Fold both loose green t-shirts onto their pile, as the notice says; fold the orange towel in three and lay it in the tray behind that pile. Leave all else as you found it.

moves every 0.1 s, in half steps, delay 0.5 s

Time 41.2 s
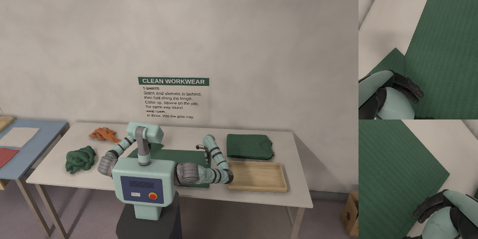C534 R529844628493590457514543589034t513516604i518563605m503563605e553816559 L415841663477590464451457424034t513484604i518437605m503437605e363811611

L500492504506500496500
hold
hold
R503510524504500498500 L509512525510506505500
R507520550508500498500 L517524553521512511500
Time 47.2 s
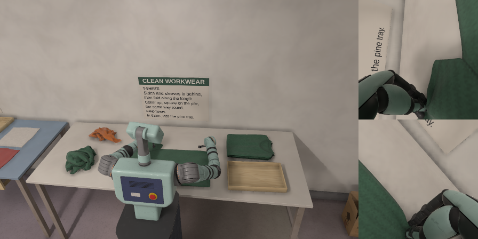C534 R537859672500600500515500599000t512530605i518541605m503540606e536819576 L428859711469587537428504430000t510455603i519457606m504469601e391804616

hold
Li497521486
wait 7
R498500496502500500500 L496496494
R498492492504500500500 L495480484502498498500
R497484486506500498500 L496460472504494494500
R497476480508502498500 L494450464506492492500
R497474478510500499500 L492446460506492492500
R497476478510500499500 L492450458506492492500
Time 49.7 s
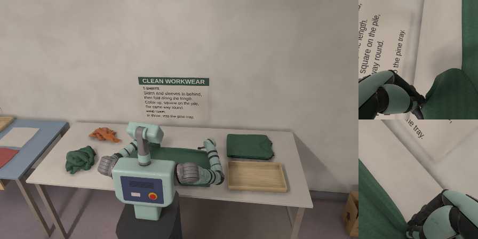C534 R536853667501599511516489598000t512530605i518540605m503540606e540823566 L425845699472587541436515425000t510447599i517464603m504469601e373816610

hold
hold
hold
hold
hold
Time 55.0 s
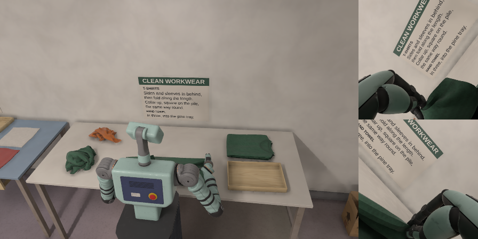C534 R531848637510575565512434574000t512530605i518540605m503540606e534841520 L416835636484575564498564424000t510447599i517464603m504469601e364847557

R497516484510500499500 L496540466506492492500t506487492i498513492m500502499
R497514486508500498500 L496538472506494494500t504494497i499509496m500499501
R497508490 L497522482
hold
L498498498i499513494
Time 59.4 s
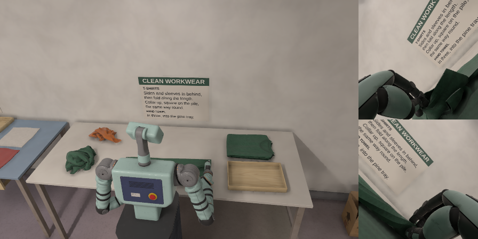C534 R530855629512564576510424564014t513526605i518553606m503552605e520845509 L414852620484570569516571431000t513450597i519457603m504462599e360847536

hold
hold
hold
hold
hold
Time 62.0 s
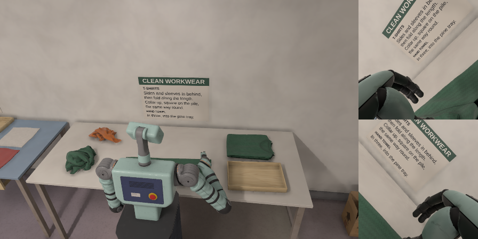C534 R522837626503587550506450586036t513515605i518564605m503564605e545833519 L420834620495591542509542410036t513485604i518436605m503437605e380850541

R498456498e480468499 L496456498e498456498
R498468500e480472497 L498468500e494460496
Re482488497 Le494476496
hold
hold
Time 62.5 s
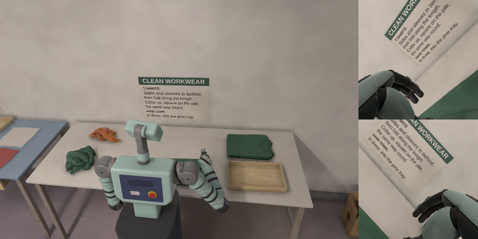C534 R522828626503586550506450586036t513515605i518564605m503564605e540829519 L419826620495590542509543410036t513485604i518436605m503437605e380842541

L500496500
hold
Rt500499500i500501500m500501500 Lt500502500i500498500m500498500
R488498507496498498500t500498500i500502500m500502500 L502498498498512502500
R473500521492492498500 L508502500496526504500e469500524
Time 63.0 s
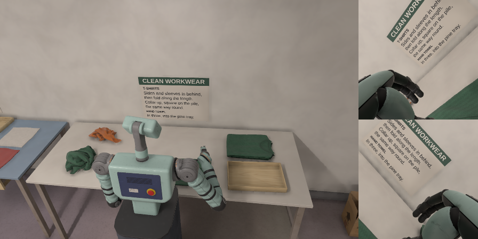C534 R522825626503587550506450586036t513515605i518564605m503564605e537825518 L419822620495591542509542410036t513485604i518436605m503437605e379836540

R466500528490490497500 L510504503494532506500e452496541
R464500530490490499500 L512504505492534508500e449492549
R466500528490490499500 L512502503492534506500e456490544
R467500526490490497500 L512502501492534506500
R467498524490488497500 L512502501494534506500
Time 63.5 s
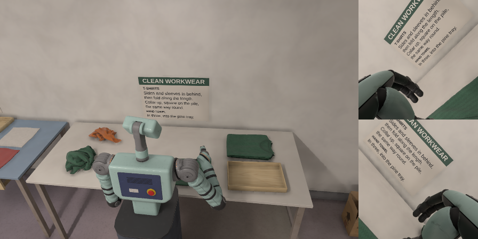C534 R520825628503588548504452587039t513514605i518565605m503565605e537825520 L421822620497591541503541409039t513486604i518435605m503435605e379837541

R469500526490488497500 L514502503494536506500
R469500526490490497500 L514504503492534506500
R466500528490490499500 L512504503492534508500
R466500528488490499500 L512504503494534508500
R467500526488490497500 L514504503494534506500
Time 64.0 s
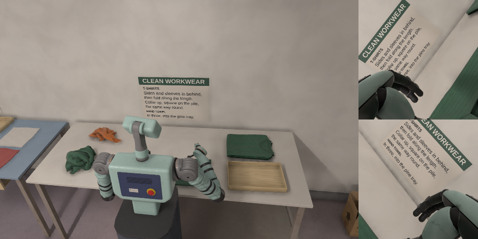C534 R510826636500592539494461592040t513513605i518565605m503566605e537824535 L425824621504594534468534411040t513487604i518434605m503435605e365834553

R467500526490490497500 L514504503492534506500
R467502526490490499500 L514504503492534506500
R469500526490490499500 L514504503492534506500e475472549
R469500526490488497500 L514502503492534506500e471464554
R468500528490490497500 L514502503494534506500e475464553
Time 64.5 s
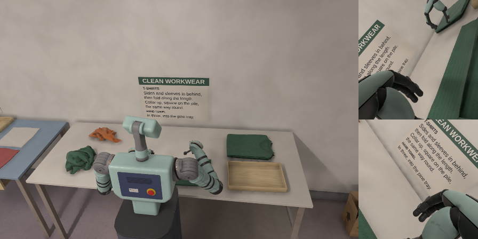C534 R501828644499596529484472595040t513513605i518565605m503566605e535821549 L429826622507596526439525425040t513487604i518434605m503435605e358830563

R466502528490490499500 L514504503494534506500e487468545
R467502526490490499500 L514504503492534508500e496474542
R469500526492490498500 L516504501492534508500
R469500526492490498500 L516504501492534506500
R467500526490490499500 L514502503492534506500
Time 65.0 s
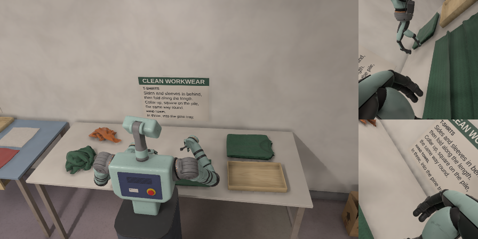C534 R492829652499598519474482595040t513513605i518565605m503566605e531817561 L434828623508598517416516448040t513487604i518434605m503435605e352822576

R467502526490490499500 L514502503494534506500
R467502526490490497500 L516504503494534506500
R469500526490490497500 L516504503494534506500
R469500524490490497500 L516502501494534508500
R479498515494492500500 L510500501494522506500
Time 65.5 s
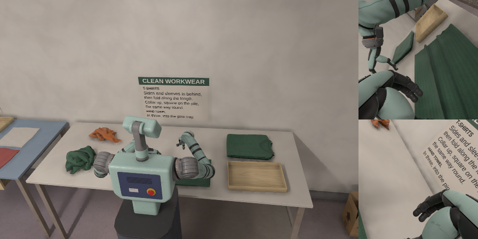C534 R483831660499600509465491593040t513513605i518565605m503566605e525812573 L438830624505600507403507477040t513487604i518434605m503435605e352815587

L504498498498508502500
R500496498502500500500
L500496496
hold
hold
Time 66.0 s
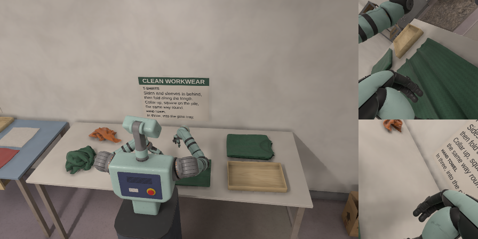C534 R475832666500600500457500590040t513513605i518565605m503566605e518806581 L441832625501600501400500505040t513487604i518434605m503435605e356810595

hold
R500498498 L502498498
hold
hold
R500496498
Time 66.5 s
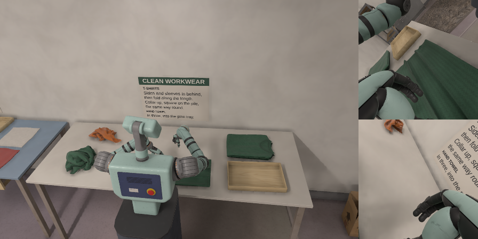C534 R475832667500600500456500590040t513513605i518565605m503566605e517805582 L441832625500600500400500507040t513487604i518434605m503435605e357810596

B500501506
B499504518
B499508532
R496496498 L494498498 B498511545
B498513556
B497514565
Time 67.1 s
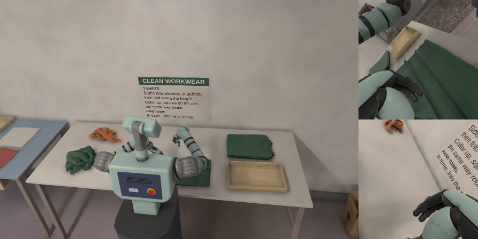C534 R475832667500600500456500590040t513513605i518565605m503566605e517805583 L442832625500600500400500506040t513487604i518434605m503435605e357810595

B497516570
B497517572
B496516570
B496515566
B497513559
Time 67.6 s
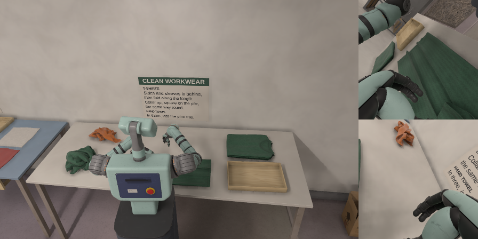C534 R446832671500600500442500581040t513513605i518565605m503566605e499805596 L420832624500600500400500490040t513487604i518434605m503435605e339810579

B498511548
B499508536
B500505522
hold
hold
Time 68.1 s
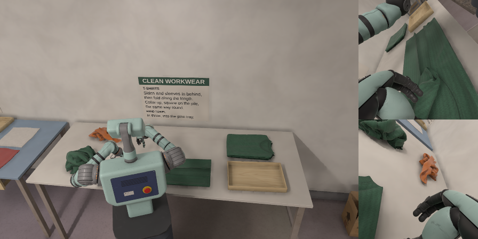C534 R402832668500600500424500565040t513513605i518565605m503566605e474805607 L388832616500600500406501467040t513487604i518434605m503435605e322810556

hold
hold
hold
hold
hold
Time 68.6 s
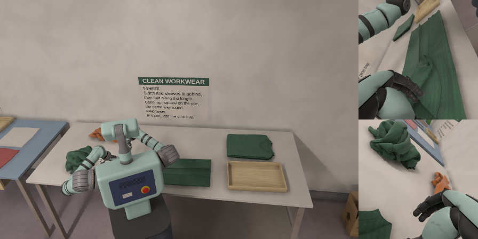C534 R381832663500600500417500556040t513513605i518565605m503566605e460805610 L373832610500600500410501456040t513487604i518434605m503435605e315810543

hold
R494524498 L496524496500504500500
R486552499 L492552494500506500500
R482562499 L488562493500508500500
R482562499 L488562493500508500500
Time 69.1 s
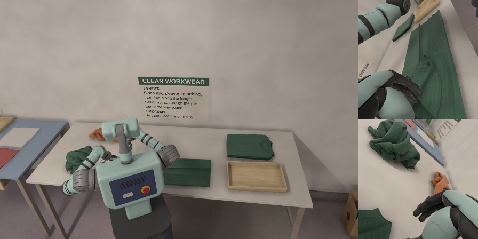C534 R382832663500600500417500556040t513513605i518565605m503566605e460805610 L374832610500600500410500456040t513487604i518434605m503435605e315810543

R482560499 L488562493500508502500
R486556499 L490556493500506502500e519522483
R492534498 L496534494
L500508496502502500500
hold
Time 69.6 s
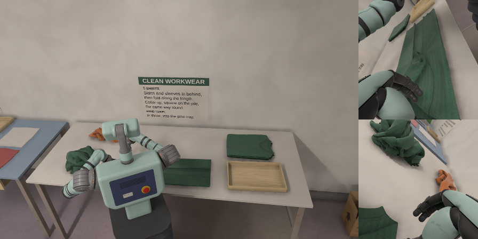C534 R379844663500600500417500556040t513513605i518565605m503566605e457807608 L372843609500600500408500461040t513487604i518434605m503435605e317815538

hold
hold
hold
hold
L502496498
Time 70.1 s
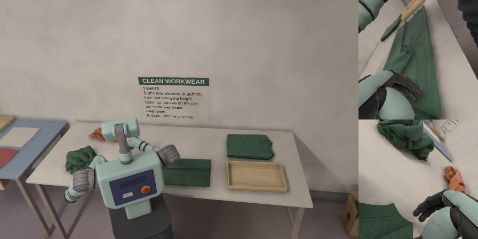C534 R376854663500600500417500556040t513513605i518565605m503566605e454808606 L370854608500600500406500465040t513487604i518434605m503435605e319818535

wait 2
R500510498 L496512498
R498524500 L494526498
R498522500 L496522498
R500512498 L498512498
R500508498 L500506498
R502506498 L502506498
Li500501501
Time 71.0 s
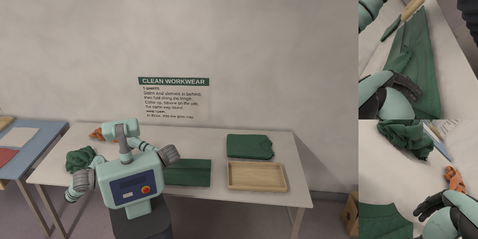C534 R376856663500600500417500556040t513513605i518565605m503566605e453808606 L369856608500600500407500464040t513487604i518434605m503435605e320819535

Lm500499501
Li500500501
hold
L500504498
Rt501504500i500497500m500497500 Lt500498500i500503500m500502500
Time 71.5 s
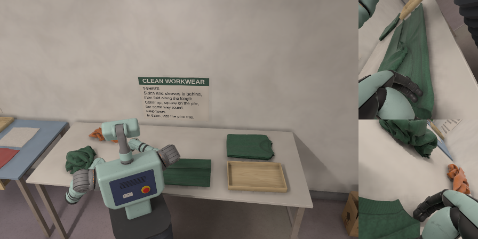C534 R375859664500600500417500556040t512513605i518565605m503566605e452808606 L369859608500600501407501464039t513487604i518434605m503435604e321819534

Rt500506500i500495500m500495500 Lt500495500i500506500m500505500
Ri500495500
Ri500494500m500495500 Lt500496500i500506499m500505500
Rt500506500i500494500m500495500 Lt500497500i500506499m500505500
Ri500494500m500495500 Lt500497500i500506500m500505500
Rt500506500i500494500m500495500 Lt499497500i500504500m500505500
Rt500507500i500494500m500495500 Lt499497500i500504500m500505500
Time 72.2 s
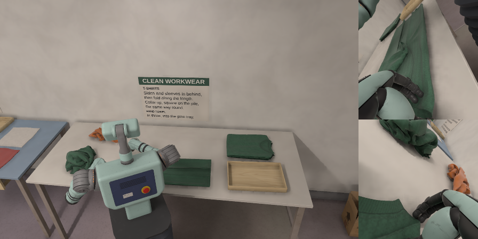C534 R376859663500600500417500556034t512515605i518561605m503562605e452808606 L369859608501600501407501464033t513483604i518437606m503438605e321819534

Rt500508499i500494500m500495500 Lt500496500i500506500m500505500
Rt500503499i500494500m500495500 Lt500496500m500505500
Ri500494500m500495500 Lt500496500i500506500m500505500
Ri500493500m500495500 Lt500496500i500502499m500505500
Ri500493499m500495500 Lt500496500m500505500
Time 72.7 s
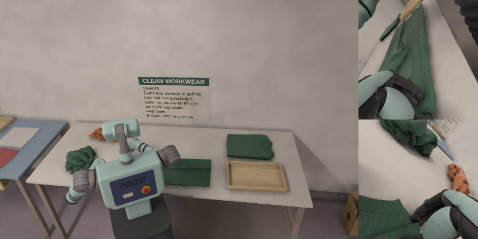C534 R376859663500600500417500556024t512517605i518553606m503555605e452808606 L369859608501600501407501464024t513479604i518441605m503444605e321819534

R500502498i500493498m500495500 Lt500496500m500506500
Ri500494498m500494500 Lt500496500m500502500
Rm500494500 Lt500496500i500499500m501500499
Rm500494499 Lt500495500
Rt501510498i499498499m501497498 Lt500495500i500498501
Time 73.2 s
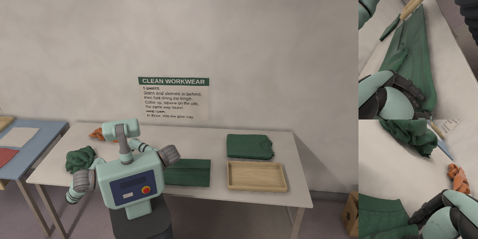C534 R376859664500600500417500556015t513519604i518545606m503548605e452808606 L369859608501600501407501464015t513475604i518445605m503449606e321819534

Rt503526492i498488494m501493495 Lt500495500
Rt505539483i497480488m501489493 Lt501495500m500499501
Rt505538480i497479486m501489493 Lt501494500
Ri497478485m501489493 Lt501494500
Rt505538479i496477484m501488493 Lt500494499
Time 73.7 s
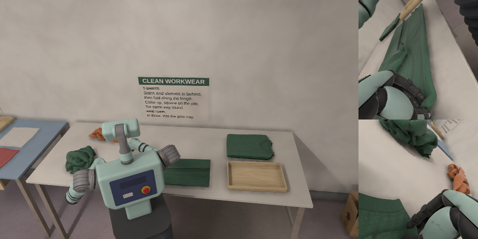C534 R375859663500600500417500556007t512519604i518538604m503540605e452808606 L369859608500600501407501465009t512469605i518445605m504450605e321819534

Rm501487493 Lt502484493i500510497m500505498
Rt505539478i496476483 Lt504468483i499522492m500512495
Rm502487492 Lt507460473i499529486m501517492
Rt505540477 Li499526487
hold
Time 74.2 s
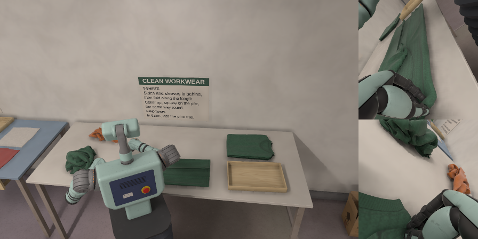C534 R375859663500600500417500556000t513526603i517537604m504538603e452808606 L369859608501600501407501464005t512464605i518444605m504449605e321819534

hold
Lt506463474
hold
R502500498 L502502498
R510488497500500504500 L508490496500500504500
R518472497502500506500 L516476495500500508500
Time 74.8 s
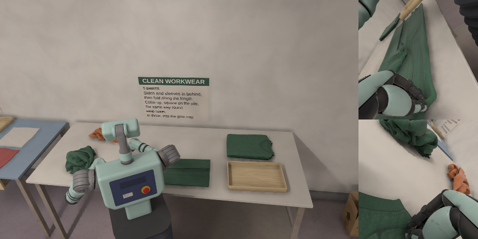C534 R375859663500600500417500556000t513527604i518537604m503537604e452808606 L369859608500600501407501464000t513459604i518448605m504449606e321819534

R522464495502500508500m502488492 L520466495500500508500
R522462493502500508500 L522462493502500508500
R522462495502500508500 L522462493502500508500
R520466495500500508500 L520466495502500506500
R512478497 L512478497
L504492498500500502500
hold
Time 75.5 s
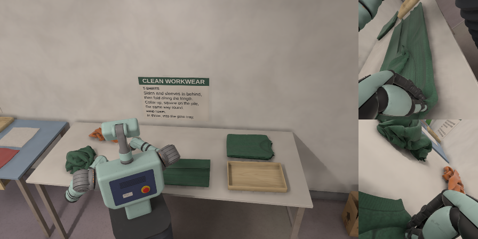C534 R379854663496600501417496556000t514527604i518537604m503536604e457810605 L372854607495600501407496464000t513459604i518448605m504450606e320818536

hold
hold
hold
hold
R508474498502500504500 L508474496500500504500
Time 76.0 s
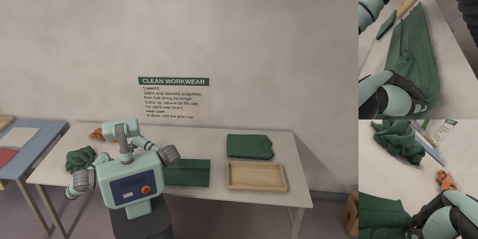C534 R382848662491600501418492556000t514527604i518537604m503536604e463812605 L375848607491600502407492464000t513459604i518448605m504450606e319816539

R514450497502500508500 L514450497502500508500e499484526
R518442495501500510500 L518444495501500510500
R520444495501500510500 L518444495501500510500
R518444495501500510500 L518444497501500510500
R516444495501500510500 L518444497501500510500
R516444495501500510500 L516444495501500510500
R518444497501500510500 L516444495501500510500
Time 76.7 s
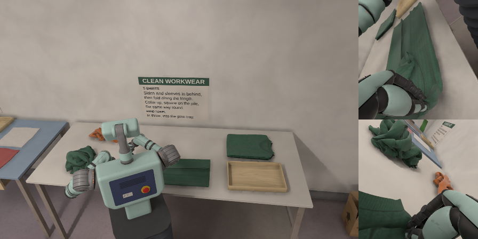C534 R383843662489599502418489556000t514527604i518537604m503536604e465812605 L376843606488599502407490464000t513459604i518448605m504450606e319814542

R516440497501500512500 L516440495501500510500e502456544
R514436497501500514500 L514436497501500512500e504450544
R512436495501500512500 L512436497501500512500
R512436495503498512500 L512436497501500512500
R512436495503498512500 L512436495501500512500
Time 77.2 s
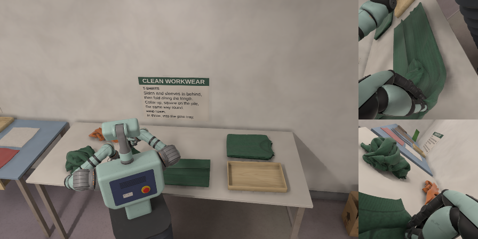C534 R388827661478597504419480556000t514527604i518537604m503536604e474811607 L381827606477597504409480464000t513459604i518448605m504450606e317802555

R512436497501500512500 L512434495501500512500
R512436497501500512500 L512436497501500512500e514432535
R512440495501500512500 L512440497501500510500e516440529
R506462496 L508462496502500506500
L502486496
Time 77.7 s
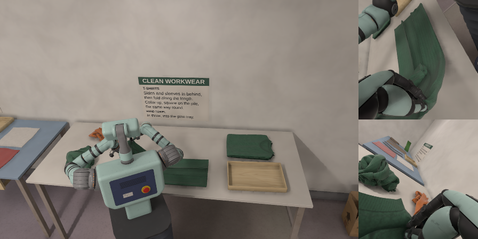C534 R391812661468595505422470555000t514527604i518537604m503536604e478809608 L384812605467594506411471464000t513459604i518448605m504450606e318789565

R498496498
hold
hold
hold
hold
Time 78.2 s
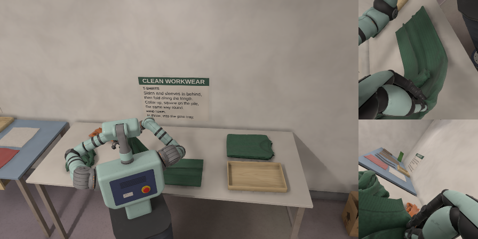C534 R394797661459591506425462555000t514527604i518538604m503536604e481805611 L387797605458590507415463463000t513459604i518448605m504450606e320772573

L500498496
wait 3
B497495500
B492486500
R508496496502500502500 B487477501
B482468501
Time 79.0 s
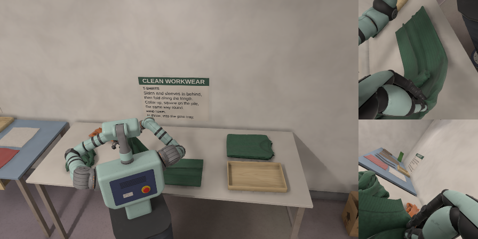C534 R394797661459591506425462555000t514527604i518538604m503536604e481805611 L387797605458591507415463463000t513459604i518448605m504450606e320772573

B478459501
B474453501
B471448500
B469445500
R500496498 B468443501
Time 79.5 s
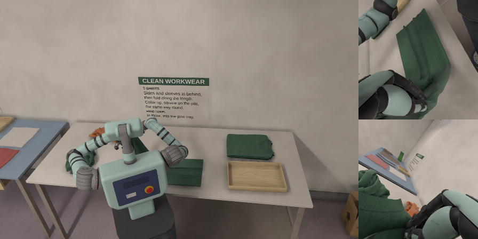C534 R401797659459591507425462554000t514527604i518538604m503536604e487805610 L394797603459591507414464463000t513459604i518448605m504450606e327772572

B469443501
B470445501
B471449501
B474453501
R494496496 B478460501
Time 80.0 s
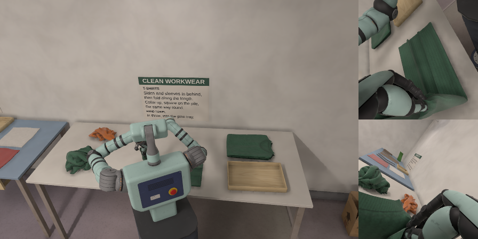C534 R433797655458591507425461554000t514527604i518538604m503536604e517805605 L426797599458591507415463463000t513459604i518448605m504450605e356772567

B482469500
L492498498 B487477500
B493487500
hold
hold
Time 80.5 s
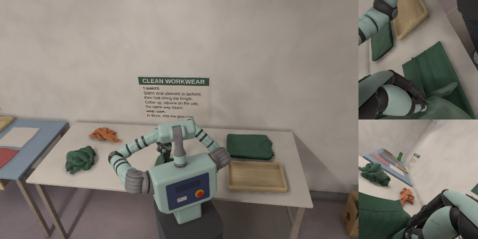C534 R467797650458590506425461554000t514527604i518538604m503536604e554805601 L461797594458590507415463462000t513459604i518448605m504450606e393772561

hold
hold
hold
hold
hold
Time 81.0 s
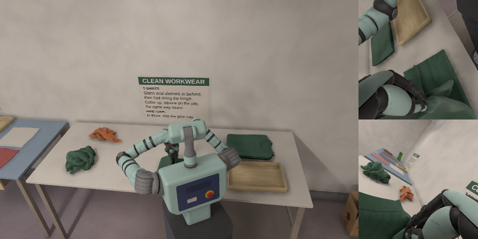C534 R474797649458591506425462554000t514527604i518538604m503536604e561805599 L467797593458591507415463462000t513459604i518448605m504450606e400772560

hold
hold
hold
hold
hold
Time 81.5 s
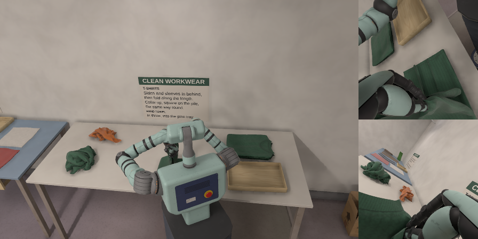C534 R474797649458591507425461554000t514527604i518538604m503536604e561805599 L468797593458591507415463462000t513459604i518448605m504450605e401772560

hold
hold
hold
hold
hold
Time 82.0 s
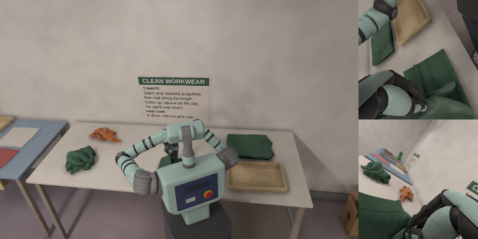C534 R474797649458591506425461554000t514527604i518538604m503536604e561805599 L467797593458591507415463462000t513459604i518448605m504450605e401772560

hold
hold
hold
hold
hold
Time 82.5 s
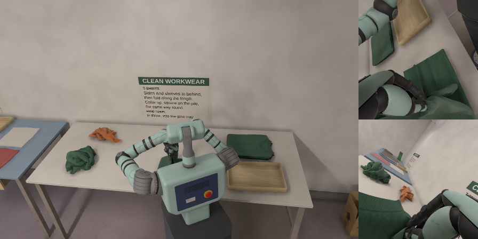C534 R474797649458591506425461554000t514527604i518538604m503536604e561805599 L467797593458591507415463462000t513459604i518448605m504450606e401772560

hold
hold
hold
hold
hold
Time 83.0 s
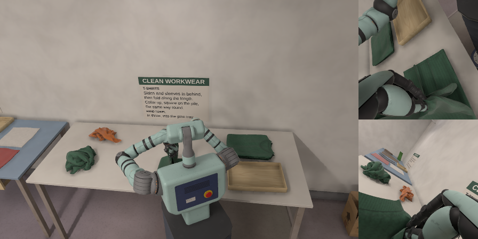C534 R474797649458591506425461554000t514527604i518538604m503536604e561805599 L467797593458591507415463462000t513459604i518448605m504450605e401772560

hold
hold
hold
hold
R516512495502500508500 L516514495502500506500
R534530494503500514500 L532530494501500510500
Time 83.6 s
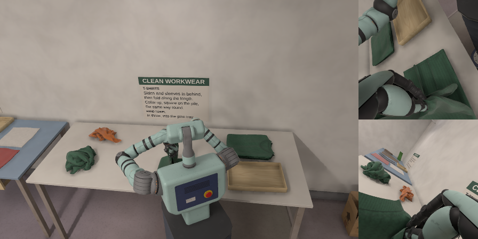C534 R474797649458591506425461554000t514527604i518538604m503536604e561805599 L467797593458591507415463462000t513459604i518448605m504450606e401772560

R542536494503500516500 L538534492501500512500
R542534494503502518500 L538534492503500512500
R538534492503500518500 L538534494503500512500
R534536492503500516500 L536534494503502512500e545514516
R534536494501500516500 L534534492501502512500e545516515
R536536492501500516500 L534534492501500512500e545512513
R536536492503500518500 L534534492503500512500e547510511
